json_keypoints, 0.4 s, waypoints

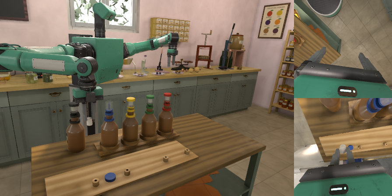R 415 -559 255, 1 -1 -100, 56 83 0, 22. L 462 383 381, 0 0 -100, 0 100 0, 110. Base. Camera 929 -1141 578, -38 87 -30, 91 41 4
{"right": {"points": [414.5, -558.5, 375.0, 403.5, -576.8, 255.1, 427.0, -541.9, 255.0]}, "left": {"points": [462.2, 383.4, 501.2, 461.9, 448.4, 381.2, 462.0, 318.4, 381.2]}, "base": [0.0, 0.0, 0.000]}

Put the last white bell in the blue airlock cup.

{"right": {"points": [397.1, -424.9, 440.5, 387.2, -440.2, 320.5, 407.7, -409.5, 320.6]}, "left": {"points": [462.2, 383.9, 501.0, 462.1, 448.8, 381.0, 462.1, 318.8, 381.1]}}
